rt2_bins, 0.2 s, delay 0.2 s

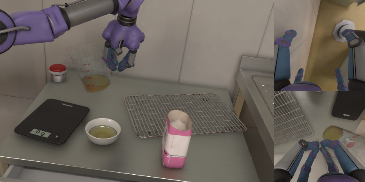R 781 -444 168, 17 23 -96, 25 93 26, 9, tips 0 -13 177, 17 1 180, 1 16 179, -12 0 177. L 444 406 267, 0 0 -100, 0 -100 0, 195, tips 0 110 179, 110 0 179, 0 -110 179, -110 0 179. Camera -7 -1020 616, 74 46 -49, 57 -82 10

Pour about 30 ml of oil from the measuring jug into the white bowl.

0 120 104 136 108 116 142 255 128 128 128 128 128 128 128 128 128 128 128 128 128 128 128 128 128 128 0 128 128 128 128 128 128 128 128 128 128 128 128
